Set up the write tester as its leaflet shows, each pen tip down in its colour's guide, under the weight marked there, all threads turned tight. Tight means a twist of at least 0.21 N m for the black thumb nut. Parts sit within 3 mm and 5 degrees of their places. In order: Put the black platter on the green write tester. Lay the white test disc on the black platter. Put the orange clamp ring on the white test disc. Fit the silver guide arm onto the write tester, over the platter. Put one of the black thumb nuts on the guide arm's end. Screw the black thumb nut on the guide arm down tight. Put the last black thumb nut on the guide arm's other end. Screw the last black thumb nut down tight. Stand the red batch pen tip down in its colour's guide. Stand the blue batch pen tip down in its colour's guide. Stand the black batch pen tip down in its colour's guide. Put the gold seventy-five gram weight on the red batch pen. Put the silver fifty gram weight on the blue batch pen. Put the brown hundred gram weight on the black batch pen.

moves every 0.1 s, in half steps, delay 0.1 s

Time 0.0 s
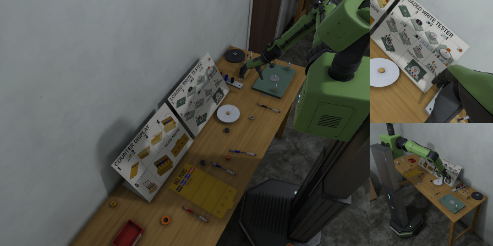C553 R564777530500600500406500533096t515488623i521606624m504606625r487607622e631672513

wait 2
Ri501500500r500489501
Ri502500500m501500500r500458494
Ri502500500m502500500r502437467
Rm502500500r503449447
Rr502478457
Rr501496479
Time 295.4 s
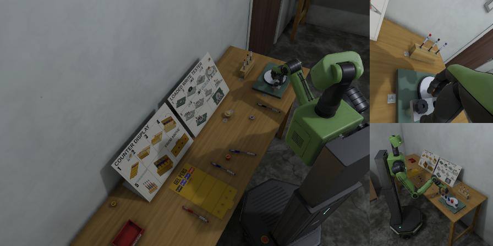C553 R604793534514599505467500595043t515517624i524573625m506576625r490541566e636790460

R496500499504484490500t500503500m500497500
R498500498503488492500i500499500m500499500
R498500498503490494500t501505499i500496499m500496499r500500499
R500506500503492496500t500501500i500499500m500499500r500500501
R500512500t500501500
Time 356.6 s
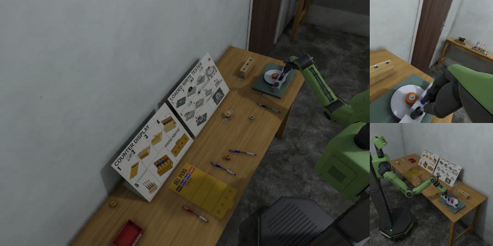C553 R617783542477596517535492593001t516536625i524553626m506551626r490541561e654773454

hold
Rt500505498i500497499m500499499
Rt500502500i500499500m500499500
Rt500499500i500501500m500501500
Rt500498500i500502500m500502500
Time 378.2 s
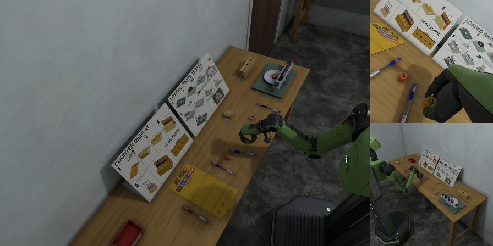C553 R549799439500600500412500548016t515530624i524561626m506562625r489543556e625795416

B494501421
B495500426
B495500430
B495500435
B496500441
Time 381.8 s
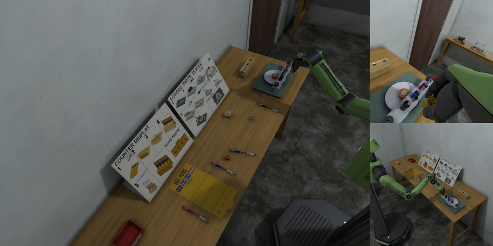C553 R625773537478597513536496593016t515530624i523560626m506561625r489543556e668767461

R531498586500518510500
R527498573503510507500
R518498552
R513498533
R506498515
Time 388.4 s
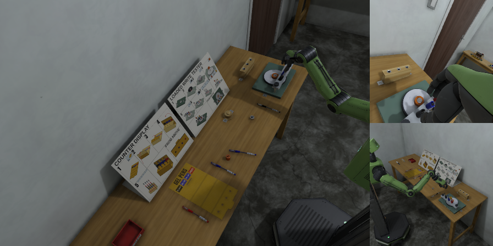C553 R609767533482598510505491599040t515519625i523574626m506574625r490540566e657766460

R440500444500464490500
R440500444500464490500
R440498444500464490500
R440500444500466490500
R439498441499466492500
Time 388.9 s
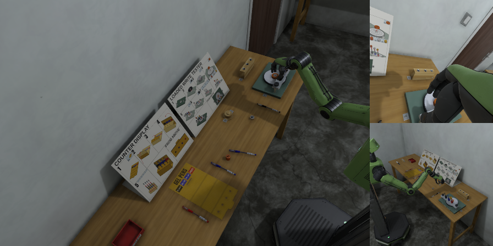C553 R595767520488599507476491597040t515519625i523574626m506574625r490540566e647768454

R437500441497466491500
R437500441497464491500
R437506441497464491500
R437522439497466491500
R439542439497466493500
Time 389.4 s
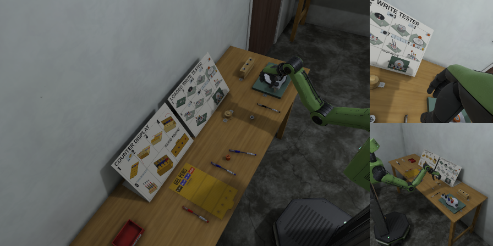C553 R578767504496600503444496583040t515519625i523574626m506574625r490540566e635768446

R448566449497472495500
R460586461498480498500
R470600471498486500500
R478604476498490500500
R483596481500492500500
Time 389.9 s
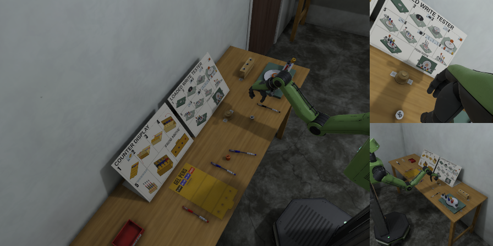C553 R566785492500600500427500568040t515519625i523574626m506574625r490540566e631775435

R484584483500494500500
R488562488500496500500
R493544493502496500500
R497522495
hold
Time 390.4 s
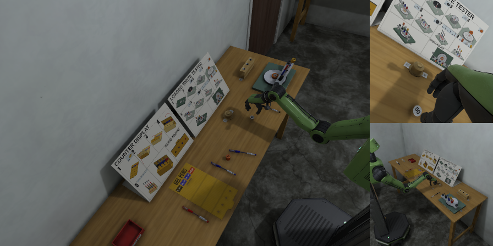C553 R563805489500600500423500564040t515519625i523574626m506574625r490540566e633780429

hold
hold
R500520500
R500540500500502500500
R500550498
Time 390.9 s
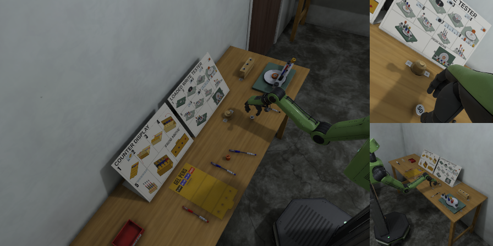C553 R562808488500600500423500563040t515519625i523574626m506574625r490540566e634781428

R500546500
R500542500
R500536500
R500520500
R500506500
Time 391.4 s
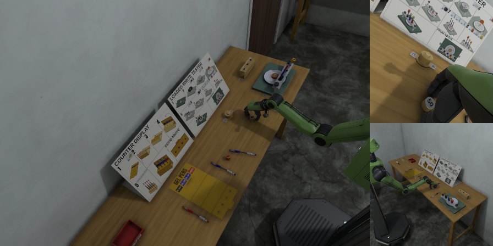C553 R562819488500600500423500564040t515519625i523574626m506574625r490540566e636783426

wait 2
Rt500506500i500494500m500495500
hold
Rt500506500i500494500m500495500
Rt500506500i500494500m500495500
Rt500505500i500494500m500495500
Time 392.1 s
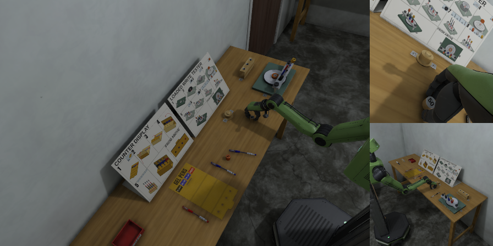C553 R563819488500600500423500564028t515525625i523568626m506569625r490540566e636783426

Rt500505499i500494499m500495500
Rt500505499i500493499m500495500
Rt499500500i500499500m500495500
Rt500501500i500499500m500499500
Rt501508498i499497499m500498499r500500499
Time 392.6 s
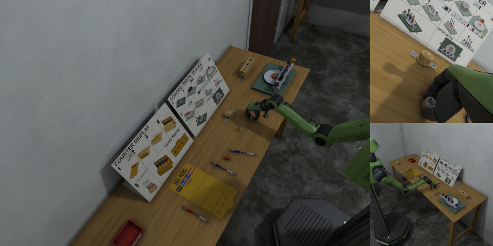C553 R563819488500600500423500564019t515528625i524562626m506562626r490540566e636783426

Rt501515496i499494498m500496498r500500497
Rt501513496
Rt501513497i499493498m500494498r500500497
Rr500500497
R500490500
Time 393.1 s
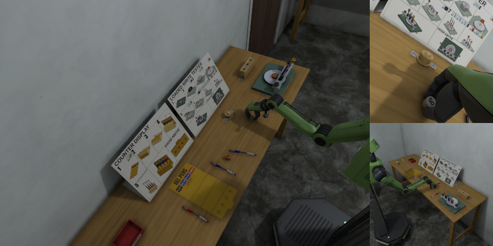C553 R563819488500600500423500564017t515530624i524562626m506563625r490540562e636783426

R502470500r500500497
R503446505500502500500
R509424510500504500500r500501497
R512410512500506500500
R514400514500506500500t502514496i499492498m499493497r500501498
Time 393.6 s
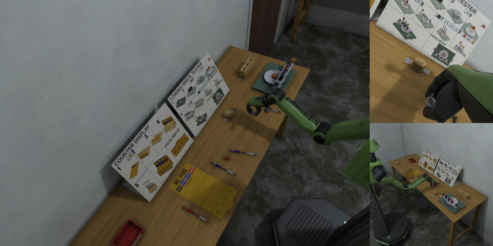C553 R564807490500600500424500565017t515530625i524562626m506563626r490541558e635782428

R516396515500506500500t502516495i499491497m499492496r500501499
R516394515498508500500t502517494m500491496r500501499
R519396519498510500500i498491497r500501499
R528400529500514500500m500492497r500501499
R540416539502520502500
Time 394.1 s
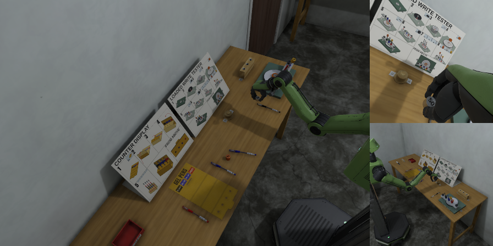C553 R568780494499600500430500571016t515531624i524561625m506562625r490542556e631774436

R553438549503528507500
R560462556505532509500
R561482559505534509500
R561496559503534509500
R560500556503534509500
